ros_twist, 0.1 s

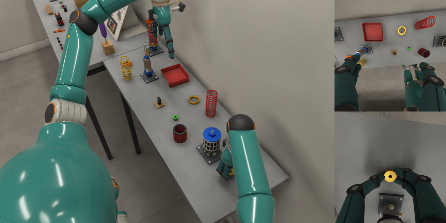R 541 -40 17, 0 0 -100, -95 -30 0, 19, tips 0 -20 145, 12 16 146, -12 15 147. L 476 384 274, 0 0 -100, 0 -100 0, 126, tips 0 75 145, 12 -74 147, -12 -74 147. Base. Camera 240 -401 826, 18 64 -75, 94 -34 -7

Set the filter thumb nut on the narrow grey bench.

right_twist: {linear: {x: 0.000, y: 0.000, z: 0.000}, angular: {x: 0.00, y: 0.00, z: 0.00}}
right_gripper: {position: 0.004}
right_thumb: {thumb_x: 0.000, thumb_y: -0.019, thumb_z: 0.010}
right_index: {index_x: 0.000, index_y: 0.019, index_z: 0.008}
right_middle: {middle_x: 0.000, middle_y: 0.019, middle_z: -0.001}
left_twist: {linear: {x: 0.000, y: 0.000, z: 0.000}, angular: {x: 0.00, y: 0.00, z: 0.00}}
left_gripper: {position: 0.126}
left_thumb: {thumb_x: 0.000, thumb_y: -0.040, thumb_z: 0.000}
left_index: {index_x: 0.000, index_y: 0.040, index_z: 0.000}
left_middle: {middle_x: 0.000, middle_y: 0.040, middle_z: 0.000}
cmd_vel: {linear: {x: 0.000, y: 0.000}, angular: {z: 0.00}}
